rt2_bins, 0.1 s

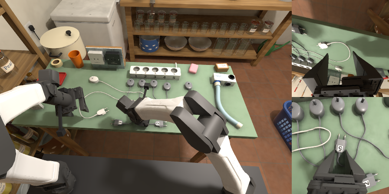R 435 16 834, 52 -16 -84, -30 -95 0, 30. L 345 331 885, 40 -12 -91, -22 95 -22, 75. Camera 26 4 1496, 57 3 -82, 6 -100 0

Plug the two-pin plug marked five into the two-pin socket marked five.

0 128 128 128 128 127 128 203 128 128 128 128 128 128 0
